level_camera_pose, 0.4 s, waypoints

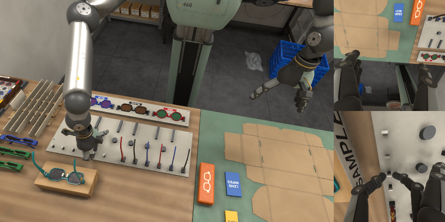R -240 790 386, 0 100 0, 16 0 99, 14, tips 0 -17 145, 23 98 133, 0 15 146, -23 100 132. L 400 488 448, 0 100 0, -99 0 16, 126, tips 0 76 145, 23 -74 147, 0 -74 147, -23 -74 147. Base. Camera 815, 6 79 61, 100 -8 0
R440698346500600500516500599014t500500500i500500500m500500500r500500500 L600622362500600500401500516126t500500500i500500500m500500500r500500500 B500500500

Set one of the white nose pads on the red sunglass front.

R440698347500600500517500599000t500505500i500505496m500495500r500503497
